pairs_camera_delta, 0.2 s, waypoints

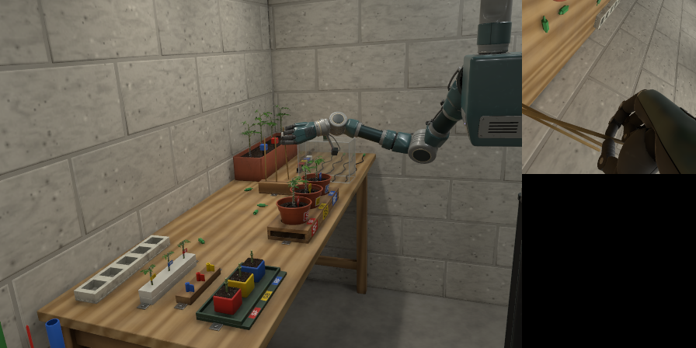R 79 -127 1659, -82 11 57, -53 26 -81, 0, tips 17 37 106, 20 52 107, 7 45 63, -10 41 56, -22 41 51. Base. Camera 549, -6 -96 -27

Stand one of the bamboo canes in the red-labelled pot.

position x=-10 y=-24 z=-114 thumb thumb_x=+0 thumb_y=+4 thumb_z=-2 index index_x=+0 index_y=-3 index_z=-2 middle middle_x=+0 middle_y=+0 middle_z=+0 ring ring_x=+0 ring_y=+1 ring_z=-1 little little_x=+0 little_y=+0 little_z=+0
